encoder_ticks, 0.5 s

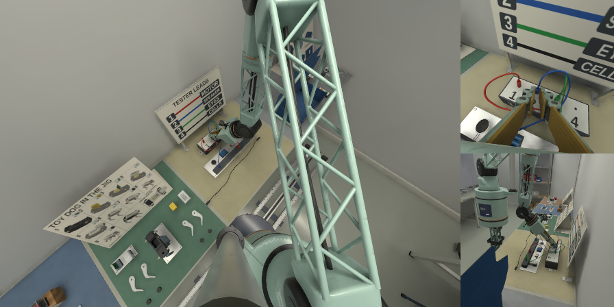R joints -52 63 126 -46 -48 -10, 323 669 96, -17 65 -74, 97 26 1, 12. Torso joints 335. Base. Head 42 66. Camera 24 249 940, 30 27 -91, 67 -74 0
1455,2765,3483,1530,1499,1932,12,335,0,0,2048,2526,2800

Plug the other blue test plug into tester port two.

1452,2773,3481,1546,1498,1923,0,334,0,0,2048,2524,2798
